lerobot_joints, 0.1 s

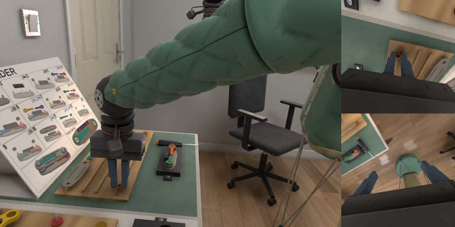R joints 105 22 -79 118 -71 97 -81, 537 84 1114, 0 0 -100, 0 -100 0, 110. L joints -29 110 12 113 99 -65 -47, 626 567 850, 0 0 -100, 97 26 0, 15. Torso joints 565. Base. Camera 359 993 1190, 31 -89 -32, -94 -34 4
{"right_j1.pos": 104.6, "right_j2.pos": 22.3, "right_j3.pos": -79.4, "right_j4.pos": 118.3, "right_j5.pos": -70.7, "right_j6.pos": 97.4, "right_j7.pos": -81.4, "right_grip.pos": 100, "left_j1.pos": -29.3, "left_j2.pos": 109.8, "left_j3.pos": 11.6, "left_j4.pos": 113.2, "left_j5.pos": 98.9, "left_j6.pos": -65.5, "left_j7.pos": -46.6, "left_grip.pos": 13, "t1.pos": 564.6, "forward.pos": 0.0, "left.pos": 0.0, "turn_left.pos": 0.0}

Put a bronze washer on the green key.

{"right_j1.pos": 104.6, "right_j2.pos": 22.3, "right_j3.pos": -79.4, "right_j4.pos": 118.4, "right_j5.pos": -70.6, "right_j6.pos": 97.4, "right_j7.pos": -81.4, "right_grip.pos": 100, "left_j1.pos": -27.2, "left_j2.pos": 109.7, "left_j3.pos": 11.4, "left_j4.pos": 114.3, "left_j5.pos": 99.3, "left_j6.pos": -67.0, "left_j7.pos": -45.8, "left_grip.pos": 0, "t1.pos": 564.6, "forward.pos": 0.0, "left.pos": 0.0, "turn_left.pos": 0.0}
